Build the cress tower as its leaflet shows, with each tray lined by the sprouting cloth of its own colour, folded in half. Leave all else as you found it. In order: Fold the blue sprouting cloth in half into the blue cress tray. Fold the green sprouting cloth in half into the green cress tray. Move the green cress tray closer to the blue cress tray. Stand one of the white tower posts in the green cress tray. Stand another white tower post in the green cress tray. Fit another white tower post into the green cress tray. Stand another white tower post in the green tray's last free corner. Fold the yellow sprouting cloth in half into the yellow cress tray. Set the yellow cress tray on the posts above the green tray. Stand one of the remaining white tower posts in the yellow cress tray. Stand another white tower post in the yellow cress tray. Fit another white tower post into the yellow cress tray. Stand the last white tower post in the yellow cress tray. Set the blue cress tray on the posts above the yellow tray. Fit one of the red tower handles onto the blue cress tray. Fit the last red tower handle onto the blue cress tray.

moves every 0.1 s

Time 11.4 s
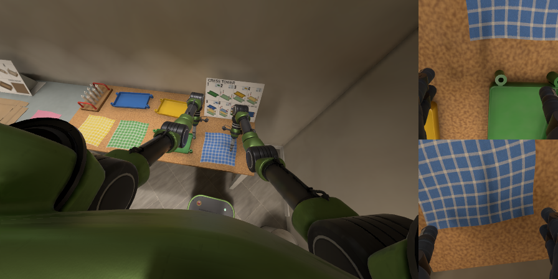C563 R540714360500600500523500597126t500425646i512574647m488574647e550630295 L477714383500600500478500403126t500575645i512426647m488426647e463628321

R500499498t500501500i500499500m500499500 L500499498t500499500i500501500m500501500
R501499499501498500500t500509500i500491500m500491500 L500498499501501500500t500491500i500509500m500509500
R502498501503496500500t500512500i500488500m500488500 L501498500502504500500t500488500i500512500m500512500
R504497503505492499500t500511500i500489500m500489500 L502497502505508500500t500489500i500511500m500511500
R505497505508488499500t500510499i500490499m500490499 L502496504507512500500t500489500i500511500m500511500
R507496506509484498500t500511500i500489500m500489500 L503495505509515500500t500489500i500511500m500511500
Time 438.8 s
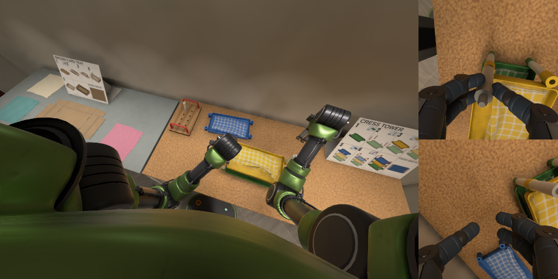C562 R618655335500600500432500427020t500480645i512518646m488518647e572649261 L521666311501600492528507596008t500512645i512488645m488485646e453655260

Lm500522489
Lt500490496i500507497m500512495
Lt500499500i500500501m500500501
Lt500501500i500499500m500498500
Lt500502500i500497500m500497500
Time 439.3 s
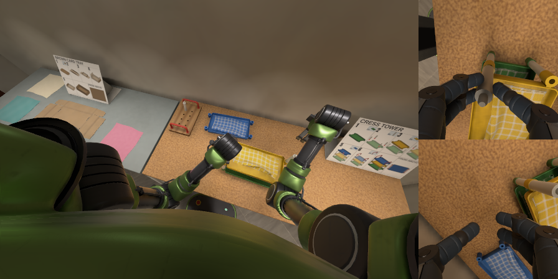C562 R618655335500600500432500427020t500480645i512518646m488518647e572649261 L521666311502600492528507596011t500513646i512486646m488484647e453655260

Lt500503499i500497499m500497499
Lt500510500i500491500m500492500
Lt500514500i500486501m500487500
Lt500511500i500490501m500492500
Lm500497500
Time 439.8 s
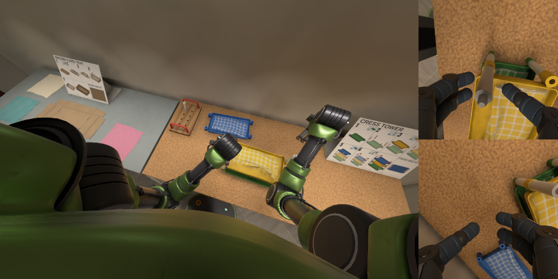C562 R618655335500600500432500427020t500480645i512518646m488518647e572649261 L521666311502600492528507596037t500527645i512474646m488472646e453655260

Li500499500
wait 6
L499497499
L499492499
L499487499
L499484499
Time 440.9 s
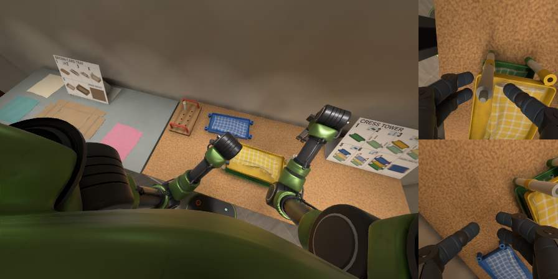C562 R618655335500600500432500427020t500480645i512518646m488518647e572649261 L522664311502600492528507596037t500528645i512473646m488473646e454655261

L499485499
hold
hold
hold
hold
L499496500
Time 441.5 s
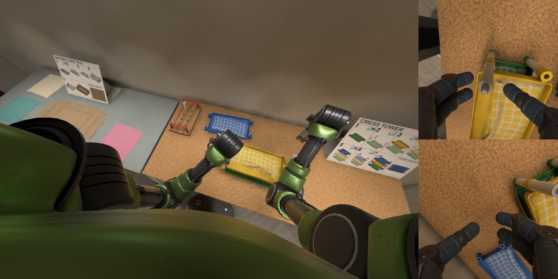C562 R618655335500600500432500427020t500480645i512518646m488518647e572649261 L521660311502600492528507596037t500528645i512473646m488473646e456654262

L499491500
L499485500
L498482501
L497484503500498500500
L495488506500496500500
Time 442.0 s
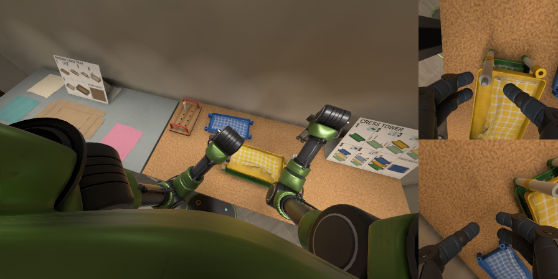C562 R618655335500600500432500427020t500480645i512518646m488518647e572649261 L521655312502600492527507596037t500528645i512473646m488473646e459654264

L490495512500494501500
L486499520500492501500
L480503531500491501500
L475504539500490501500
L471505547500490501500
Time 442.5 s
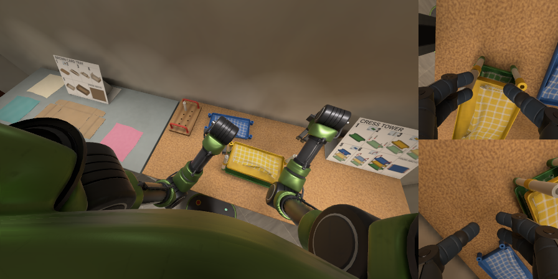C562 R618655335500600500432500427020t500480645i512518646m488518647e572649261 L515655323501600492516508598037t500528645i512473646m488473646e460654267

L467506553500490501500
L464507557500490501500
L462508560501490501500
L461508562501490501500
L461509562501490501500
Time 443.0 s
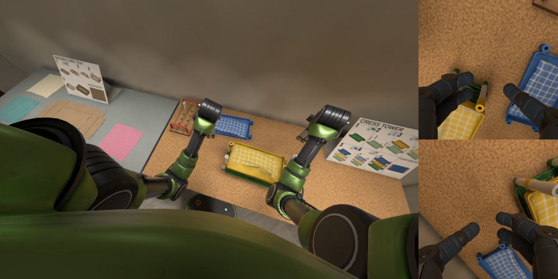C562 R618655335500600500432500427020t500480645i512518646m488518647e572649260 L502658344501600492503508600037t500528645i512473646m488473646e461652274

L462509561501490501500
L464509559501491502500
L465510556501491502500
L467510553501491501500
L467511553501490500500
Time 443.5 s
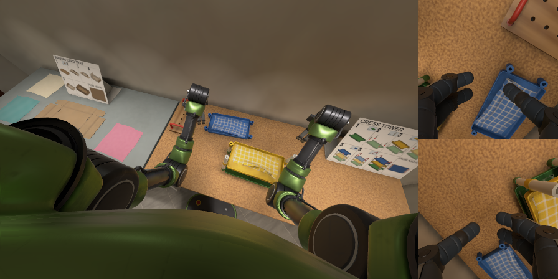C563 R618655334500600500432500427020t500480645i512518646m488518647e572649260 L487663370501600492489508599037t500528645i512473646m488473646e461649286

L466512555501490500500
L465514557501490500500
L464515558501491500500
L464516558501491500500
L464517558501490501500
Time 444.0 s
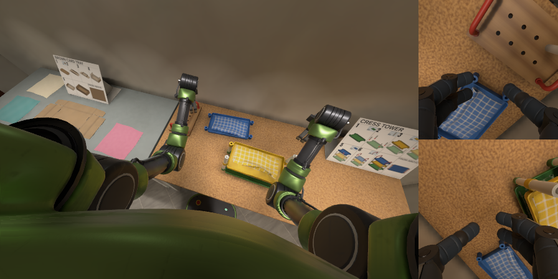C563 R618655334500600500432500427020t500480645i512518646m488518647e572649260 L473669394502600492476509597037t500528645i512473646m488473646e459643301

L465518557501490501500
L466518554501490501500
L469519550501491500500
L472519545501491500500
L477520538501491500500
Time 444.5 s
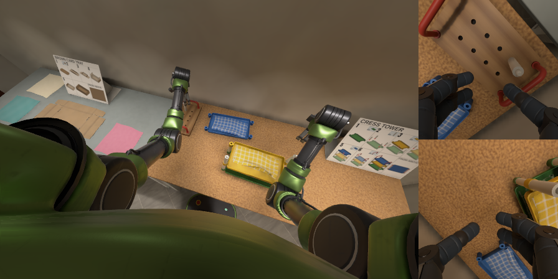C563 R618655334500600500432500427020t500480645i512518646m488518647e572649260 L460677415503600492463509592037t500528645i512473646m488473646e456633316

L481520532501491500500
L486520523501491500500
L491519515501493500500
L494520509
L496520505
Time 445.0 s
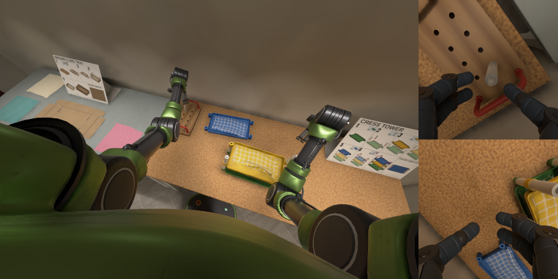C563 R618654334500600500432500427020t500480645i512518646m488518647e572649260 L455684423504600492454509588037t500528645i512473646m488473646e454625325

L497520502
L499520500
L499518499
L500515499
L500511499
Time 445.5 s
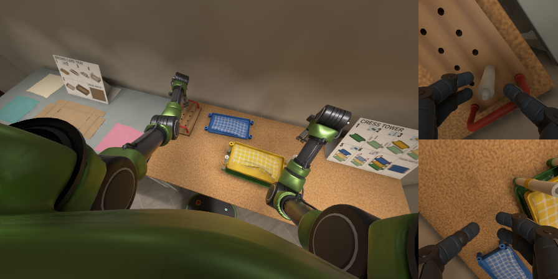C563 R618654334500600500432500427020t500480645i512518646m488518647e572649260 L455693424504600493454508588037t500528645i512473646m488473646e454623327

L500508499
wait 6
L500499498
hold
hold
Lt500497500i500504500m500504500
Lt500496500
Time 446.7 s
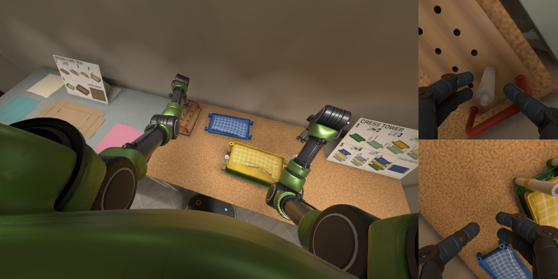C563 R618654334500600500432500427020t500480645i512518646m488518647e572649260 L455695424503600493454508588037t500527645i512474646m488474646e454623327

Lt500496500i500505500m500504500
Lt500496500i500504500m500504500
Lt500496500i500504500m500504500
Lt500496500i500504500m500504500
Lt500496500i500504500m500504500
Lt500496500i500504500m500504500
Lt500496500i500504500m500504500
Lt500496500i500504500m500504500
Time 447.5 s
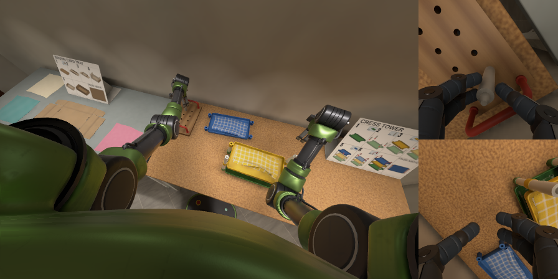C563 R618654334500600500432500427020t500480645i512518646m488518647e572649260 L455695424503600493454508588017t500518645i512484646m488483646e454623327

Lt500496500i500504500m500504500
Lt500496500i500505500m500504500
Lt500500501i500501500m500501500
Lt500489495i500509496m500509496
Lt500477487i500518491m500518491
Lt500469481i500524488m500524488
hold
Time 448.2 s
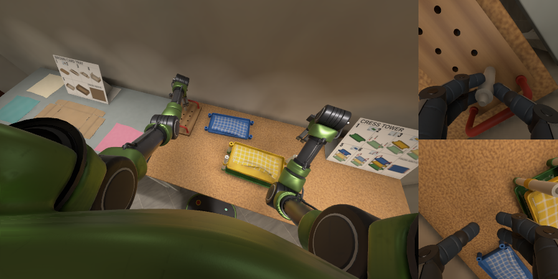C563 R618655334500600500432500427020t500480645i512518646m488518647e572649260 L455695424503600493454508588008t500512644i512488646m488487646e454623327

Lt500473484m500524488
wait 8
L500496499
L500493499
L500491499
L500490498
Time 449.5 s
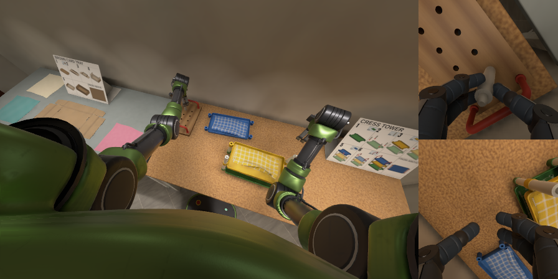C563 R618654334500600500432500427020t500480645i512518646m488518647e572649260 L455694424504600493454508588008t500512643i512488646m488487646e454623327

L500490498
L500490498
L500491498
L500490499
L499489499
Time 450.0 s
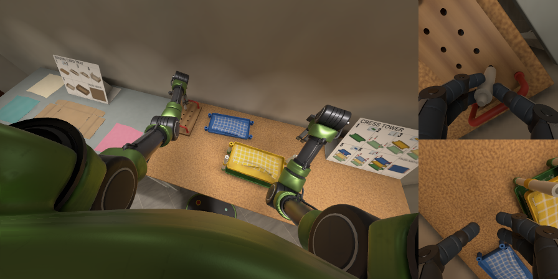C563 R618654334500600500432500427020t500480645i512518646m488518647e572649260 L455690424504600493454508588008t500512643i512488646m488487646e454624326

L500488499t500474485i500524488m500525488
L500484498
L501480497
L502474497
L504469496
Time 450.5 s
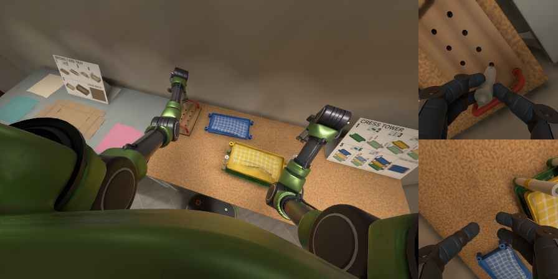C563 R618654334500600500432500427020t500480645i512518646m488518647e572649260 L455685424503600493454508588008t500512643i512488646m488487646e454625325

L505467496500501500500
L507467495
L508469495
L510472494500501500500
L512475492500503500500
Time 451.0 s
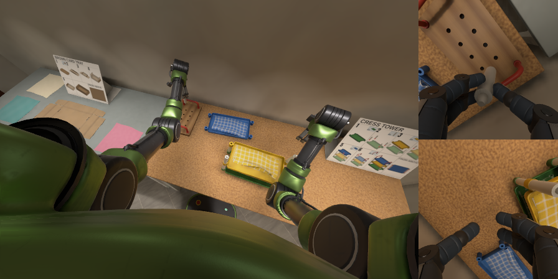C563 R618654334500600500432500427020t500480645i512518646m488518647e572649260 L457672422503600493455508589008t500512643i512488646m488487646e455625325

L514478489500504500500
L518480484500506500500
L522481479500507500500
L527483472500508500500
L531484467500508500500
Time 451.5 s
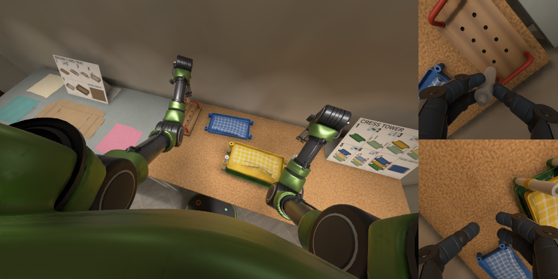C563 R618654334500600500432500427020t500480645i512518646m488518647e572649260 L466663416503600493462507592008t500512643i512488646m488487646e458629321

L535485462499507500500
L537485460499507500500
L539487457499507500500
L539489456499508500500
L540490455500508500500
